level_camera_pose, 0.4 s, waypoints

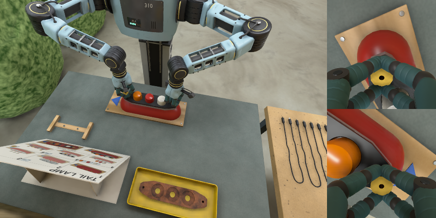R -181 647 499, 0 100 0, -92 0 -38, 0, tips 19 -6 131, 19 5 131, -19 6 131, -19 -5 131. L 58 648 447, 0 100 1, -57 0 -82, 0, tips 19 3 129, 19 -4 130, -19 -3 129, -19 3 129. Base. Camera 1570, 1 85 53, 100 -1 0
R455662375500600500408500462000t500500500i500500500m500500500r500500500 L514662362500600501443500418000t500500500i500500500m500500500r500500500 B500500500

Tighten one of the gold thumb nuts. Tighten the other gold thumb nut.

R455662375500600500424500565000t500509496i500486493m500484492r500514493 L514662362500600500401500514000t499495498i500511495m500509495r500489495 B499500499
